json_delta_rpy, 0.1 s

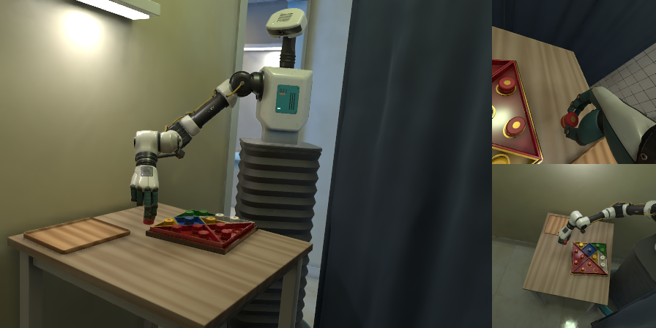R 454 -451 895, 0 0 -100, 98 19 0, 25, tips 15 26 125, 24 65 126, 7 66 125, -10 41 57, -22 41 52. Base. Camera 1508 -287 1206, -99 10 -14, 9 99 9

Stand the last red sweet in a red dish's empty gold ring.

{"arm": {"position": {"x": -5.2, "y": 22.3, "z": 0.0}, "rotation": {"roll": 0.3, "pitch": 0.3, "yaw": 3.3}, "grip": 0.11}}
